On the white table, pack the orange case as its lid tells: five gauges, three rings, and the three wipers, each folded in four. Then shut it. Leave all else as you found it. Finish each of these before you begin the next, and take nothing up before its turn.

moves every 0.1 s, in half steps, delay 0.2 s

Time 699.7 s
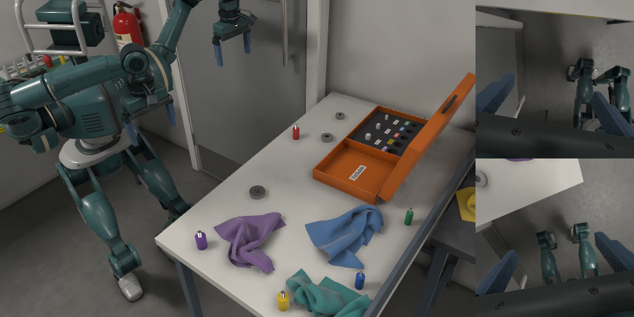C538 R428655475499600500427499432110e357611453 L480647569500600499426500433110e440609631

hold
B503502500
B509507499
B518513497
B528519496
B536525495
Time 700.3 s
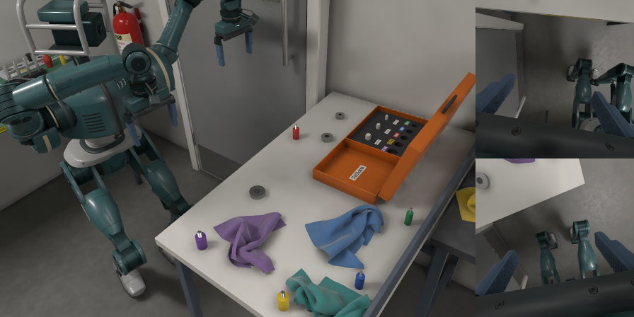C538 R430655475500600500426500432110e359611453 L483646568501600499426500433110e442609630

B541529494
B545532493
B548534493
B548534493
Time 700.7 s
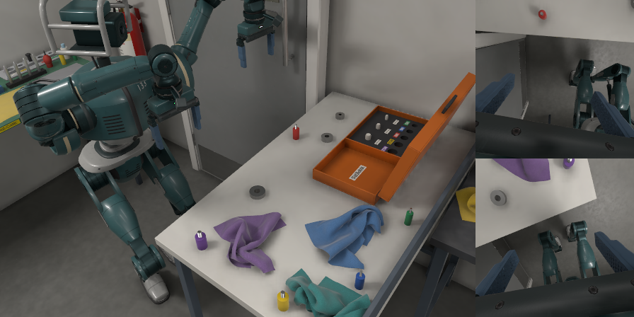C538 R448655469500600500425499434110e375611449 L502647562501600499425500434110e460609625

B546532493
B542530493
B537527494
B531522496
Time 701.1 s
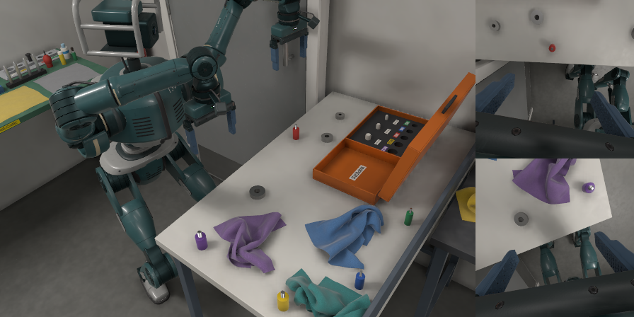C538 R472655462499600500424499435110e397611443 L528647553500600499424500436110e487609617

B523516497
B514509498
hold
hold
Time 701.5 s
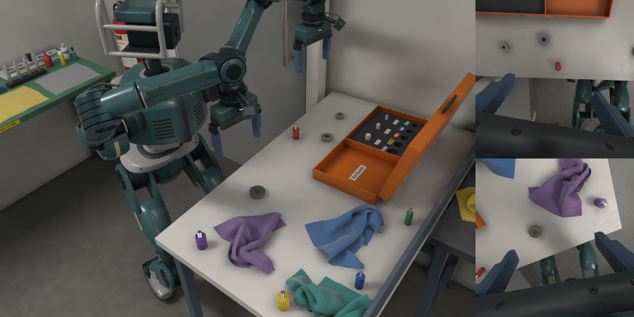C538 R486655457499600500423499436110e413611439 L543647547500600499423500437110e505609612

hold
hold
hold
hold
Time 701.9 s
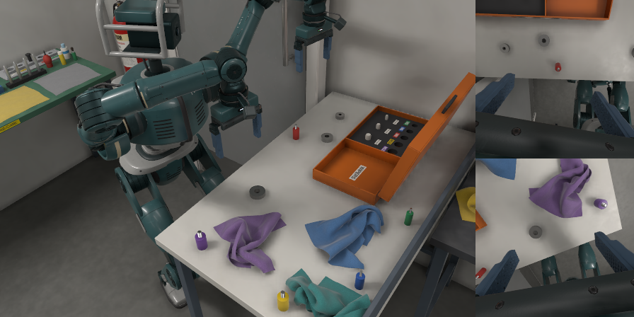C538 R486655457499600500423499436110e414611439 L543647547500600499423500437110e506609611

L498500501499500498460
L497502502494498494500
L493504504490494490500
L490506506484492484500
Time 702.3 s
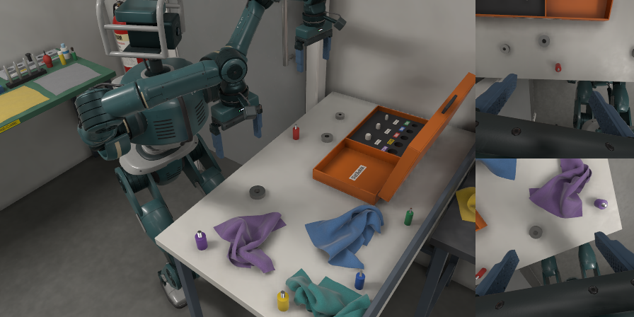C538 R486655457499600500423499436110e414611439 L543647547501600498423500436099e506609611

L487508505480490481500
L487508505479490480500
L486506508479490480500
L486506508479490480500
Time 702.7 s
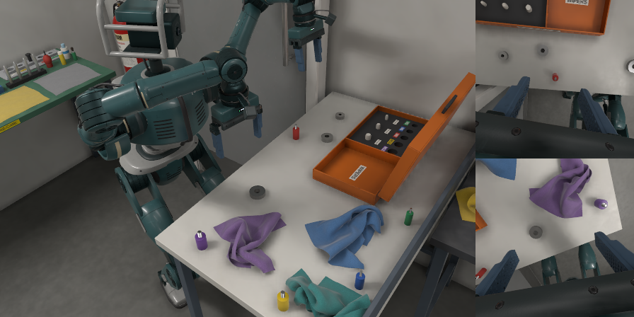C538 R486655457499600500423499436110e414611439 L540648548514598486427501431070e502615619

L486506508479490480500
L486504508479490480500e467552539
L486504508479490480500e478562535
L491504508484492484500e483548523
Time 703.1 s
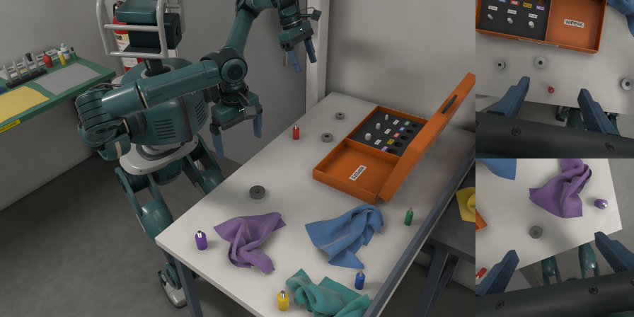C538 R486655457499600500423499436110e414611439 L537650550531591473433501426070e494624629

L493502504491496489500e486528515
L497500502497498495500
hold
hold
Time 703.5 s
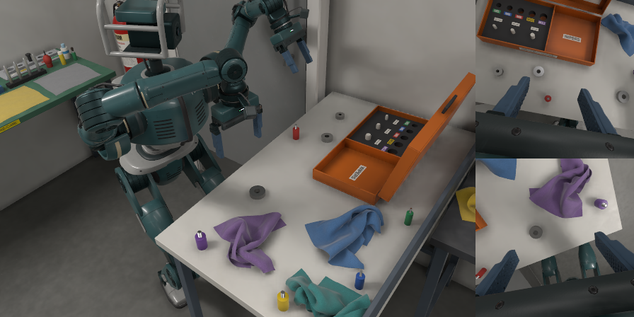C538 R486655457499600500423499436110e414611439 L535650551543584465437500423070e489634635

L498520501504500507485
L497542502510500513500
L495560503515500519500
L494570506519500521500
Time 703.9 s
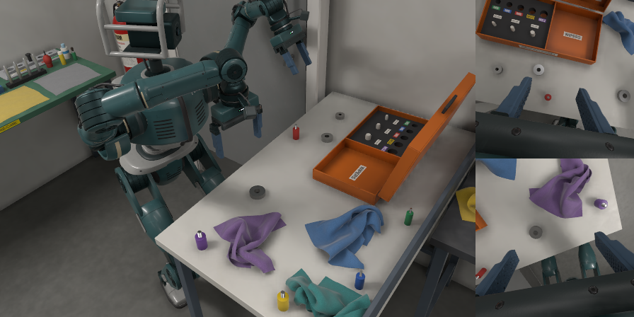C538 R486655457499600500423499436110e414611439 L535653552540586467437500422060e489634635

L494574506520500523500
L494576506520500523500
L493574504518500524500
L493574504518500524500
